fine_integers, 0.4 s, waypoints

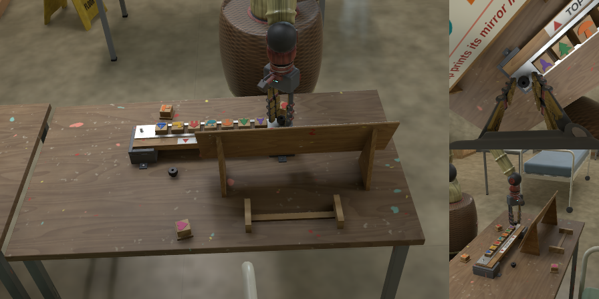R 481 -173 98, -1 0 -100, -87 -50 0, 38. Base. Camera 1591 -682 1160, -69 20 -70, 34 94 -7
48140,-17322,9824,27158,-15780,-100,3761,0,0,0

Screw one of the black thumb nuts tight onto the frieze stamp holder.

48172,-17357,9854,29965,-9506,-88,1364,62,-130,0
